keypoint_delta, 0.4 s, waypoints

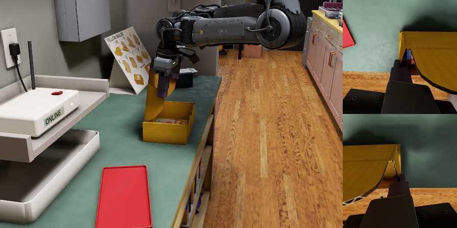R 15 370 1375, -11 99 3, 2 -2 100, 2. L -28 370 1151, -12 99 2, 34 2 94, 2. Base. Camera 1350, 0 36 93, 100 0 0

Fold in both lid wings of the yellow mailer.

R540526476446487513454489503 L549526505447487507457489513 B500499500
